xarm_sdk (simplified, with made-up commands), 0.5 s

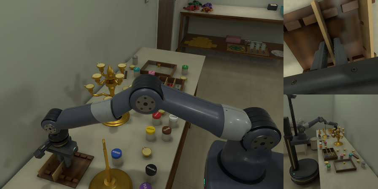R 714 144 28, 5 1 -100, 100 0 5, 15. Base. Camera 263 566 729, 24 -79 -57, -96 -29 0
arm.set_servo_cartesian([714.5, 144.5, 27.6, 177.3, -0.6, 89.9])
arm.set_gripper_position(119)
base.move(0.0, 0.0, 0.0)

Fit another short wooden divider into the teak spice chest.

arm.set_servo_cartesian([714.6, 144.3, 24.8, 177.2, -0.6, 89.9])
arm.set_gripper_position(3)
base.move(-0.1, -0.1, 0.0)
